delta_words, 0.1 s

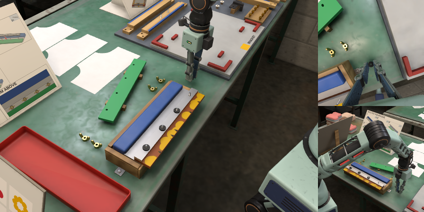R 153 657 835, 0 100 -1, 64 1 77, 18. Base. Camera 1520, 4 70 71, 100 -5 0

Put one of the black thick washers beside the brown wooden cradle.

R down 20 near 1 tipaway 1 close 18 B500500500
